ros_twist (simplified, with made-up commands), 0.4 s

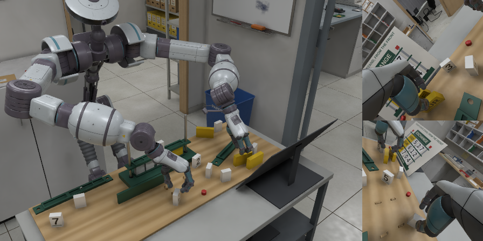R 858 -69 99, 0 1 -100, 76 64 1, 32, tips 21 32 153, 30 84 155, 5 84 154. L 837 293 107, 6 24 -97, -98 20 -1, 26, tips 21 -35 153, 30 -82 155, 5 -81 154. Base. Camera 1683 -665 988, -69 52 -51, 60 80 0

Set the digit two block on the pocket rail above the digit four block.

right_twist: {linear: {x: 0.001, y: -0.003, z: -0.064}, angular: {x: 0.00, y: 0.00, z: -0.02}}
right_gripper: {position: 0.032}
right_thumb: {thumb_x: 0.000, thumb_y: 0.000, thumb_z: 0.000}
right_index: {index_x: 0.000, index_y: 0.000, index_z: 0.000}
right_middle: {middle_x: 0.000, middle_y: 0.000, middle_z: 0.000}
left_twist: {linear: {x: -0.002, y: 0.004, z: -0.067}, angular: {x: 0.00, y: 0.03, z: 0.05}}
left_gripper: {position: 0.027}
left_thumb: {thumb_x: 0.000, thumb_y: 0.000, thumb_z: 0.000}
left_index: {index_x: 0.000, index_y: 0.000, index_z: 0.000}
left_middle: {middle_x: 0.000, middle_y: 0.000, middle_z: 0.000}
cmd_vel: {linear: {x: 0.000, y: 0.000}, angular: {z: 0.000}}
